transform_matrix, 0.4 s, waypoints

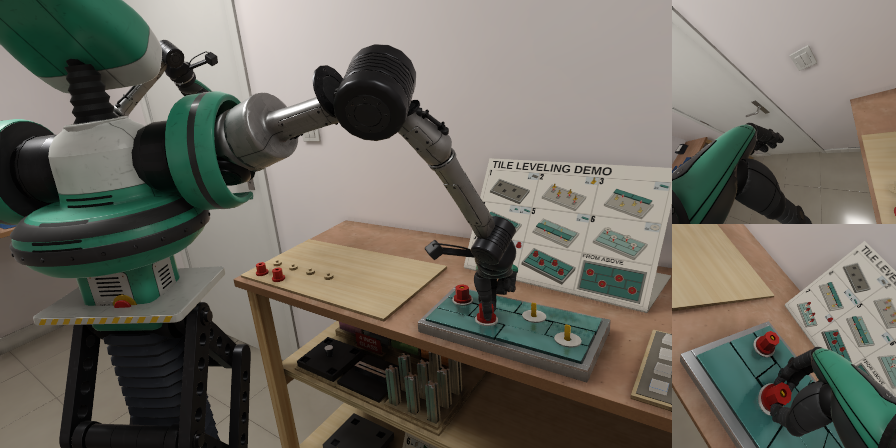R 140 -644 908, 1 0 -100, 99 -14 1, 19, tips 15 30 124, 25 65 126, 6 62 125, -10 43 56, -22 42 51. L 548 61 1295, 0 0 -100, -100 0 0, 96, tips 15 12 123, 21 -106 124, 4 -106 125, -13 -107 122, -28 -104 102. Base. Camera -705 -555 1412, 92 21 -33, 18 -97 -13
right matrix: 0.139 0.990 0.009 0.140 0.990 -0.139 0.002 -0.644 0.003 0.009 -1.000 0.908; gripper: 0.019; thumb: 0.015 0.030 0.124; index: 0.025 0.065 0.126; middle: 0.006 0.062 0.125; ring: -0.010 0.043 0.056; little: -0.022 0.042 0.051
left matrix: 0.000 -1.000 -0.001 0.548 -1.000 0.000 -0.001 0.061 0.001 0.001 -1.000 1.295; gripper: 0.096; thumb: 0.015 0.012 0.123; index: 0.021 -0.106 0.124; middle: 0.004 -0.106 0.125; ring: -0.013 -0.107 0.122; little: -0.028 -0.104 0.102
base: 0.000 0.000 0.000

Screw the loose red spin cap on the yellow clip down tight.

right matrix: 0.845 0.534 0.008 0.138 0.534 -0.845 -0.003 -0.642 0.005 0.006 -1.000 0.907; gripper: 0.004; thumb: 0.019 0.047 0.119; index: 0.022 0.053 0.122; middle: 0.006 0.058 0.123; ring: -0.011 0.044 0.055; little: -0.021 0.041 0.051
left matrix: 0.000 -1.000 -0.001 0.548 -1.000 0.000 -0.001 0.060 0.001 0.001 -1.000 1.295
